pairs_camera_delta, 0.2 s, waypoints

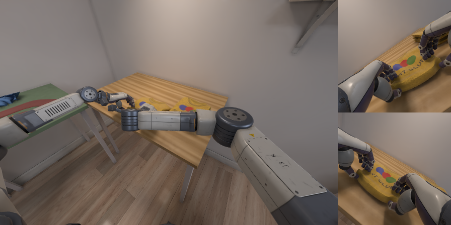R -127 25 614, -11 46 88, 37 -80 47, 31, tips 15 24 124, 21 70 125, 4 70 125, -13 69 122, -28 72 109. L -235 -27 675, 29 62 73, -60 71 -37, 31, tips 15 -24 124, 21 -70 125, 4 -70 125, -13 -70 122, -28 -72 109. Base. Head 9 40. Camera 455, 0 -77 -64

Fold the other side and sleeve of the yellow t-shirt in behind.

R: grip=-1 thumb thumb_x=+0 thumb_y=+1 thumb_z=+0 index index_x=+0 index_y=+0 index_z=+0 middle middle_x=+0 middle_y=+1 middle_z=+0 ring ring_x=+0 ring_y=+0 ring_z=+0 little little_x=+0 little_y=+0 little_z=+0 | L: position x=-1 y=+1 z=-1 grip=-1 thumb thumb_x=+0 thumb_y=+0 thumb_z=+0 index index_x=+0 index_y=+0 index_z=+0 middle middle_x=+0 middle_y=+0 middle_z=+0 ring ring_x=+0 ring_y=-1 ring_z=+0 little little_x=+0 little_y=+0 little_z=+0 | base forward=+0 left=+0 turn_left=+0.0
